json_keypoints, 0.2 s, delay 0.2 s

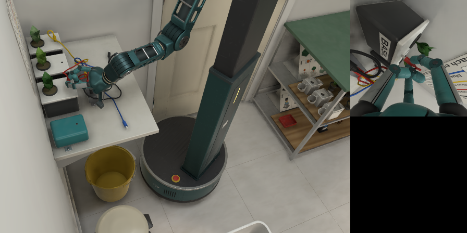R 292 501 126, 82 49 -32, 22 24 94, 19, tips 0 27 115, 11 7 150, -12 7 150. Base. Camera -451 998 1060, 30 -54 -79, -78 -61 12
{"arm": {"points": [194.4, 442.4, 164.0, 287.9, 495.9, 107.8, 296.5, 505.4, 144.6], "thumb": [0.0, 26.9, 115.1], "index": [11.4, 6.6, 150.2], "middle": [-11.6, 6.7, 149.6]}, "base": [0.0, 0.0, 0.000]}

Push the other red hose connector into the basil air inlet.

{"arm": {"points": [195.4, 443.0, 157.6, 290.5, 498.3, 108.2, 295.9, 504.3, 131.3], "index": [-5.5, -3.1, 139.1], "middle": [5.4, -3.0, 138.6]}, "base": [-0.1, 0.0, 0.000]}
